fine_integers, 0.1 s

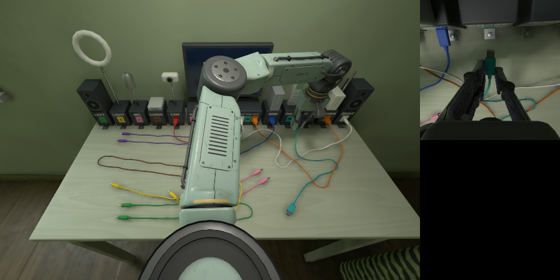R 742 -348 79, 5 0 -100, -4 -100 0, 16. Base. Head 0 50. Camera 233 0 580, 65 0 -76, 0 -100 0
74166,-34835,7946,-31362,597,-832,1588,0,0,0,16,8675

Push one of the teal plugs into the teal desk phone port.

76106,-35083,5772,-31375,-31,-959,995,0,-5,0,16,8674
